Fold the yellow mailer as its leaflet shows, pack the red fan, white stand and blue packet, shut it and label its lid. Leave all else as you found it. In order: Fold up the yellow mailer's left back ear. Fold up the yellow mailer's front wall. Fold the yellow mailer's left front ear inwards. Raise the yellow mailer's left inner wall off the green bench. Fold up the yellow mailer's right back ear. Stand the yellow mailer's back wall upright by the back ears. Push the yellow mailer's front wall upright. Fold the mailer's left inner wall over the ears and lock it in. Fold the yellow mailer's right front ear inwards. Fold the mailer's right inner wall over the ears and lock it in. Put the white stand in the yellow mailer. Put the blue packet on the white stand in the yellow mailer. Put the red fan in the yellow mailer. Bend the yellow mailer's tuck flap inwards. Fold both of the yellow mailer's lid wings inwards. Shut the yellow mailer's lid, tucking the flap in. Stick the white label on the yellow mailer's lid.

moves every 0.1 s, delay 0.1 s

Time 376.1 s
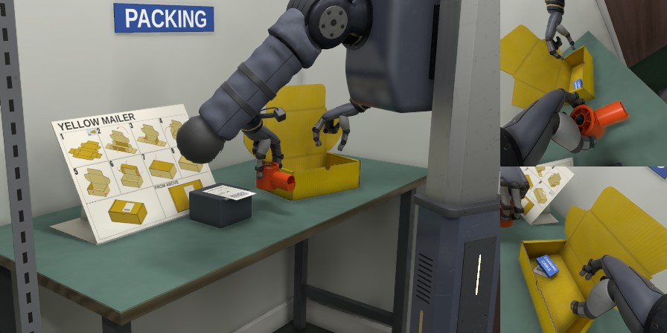C513 R565587691483598500406484531051t516514625i524580626m506580626r490540566l479539559e656492673 L512590631500600500444500417053t515488625i524420626m507420625r490458556l478458551e475555537

R543497524504484505500 L500480500
R542497524503484505500 L500490500
R540497522503484505500e522505492
R532497517503487504500e520512493
R524499511502492502500e514511495
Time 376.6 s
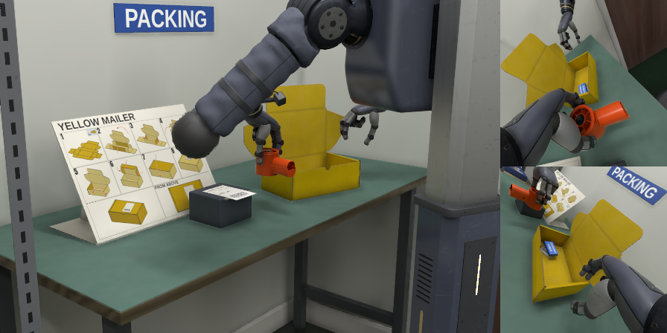C513 R586585703474596500404474502051t516514625i524580626m506580626r490540566l479539559e668493668 L512585631500600500444500417053t515488625i524420626m507420625r490458556l478458551e474553538

R512499506501496501500e507505497
Re501503500
hold
hold
L508499511500494500500
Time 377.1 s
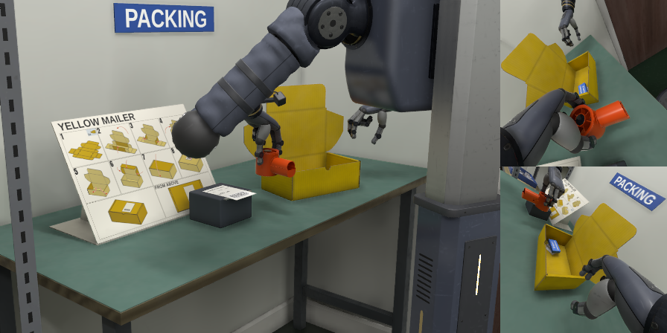C513 R589585704473596500404473498051t516514625i524580626m506580626r490540566l479539559e670494668 L512585631500600500444500417053t515488625i524420626m507420625r490458556l478458551e474553538

L516499522500488500500
L522499530500484500500
L524500533500482500500
L524499534500482500500
L524498534500482500500
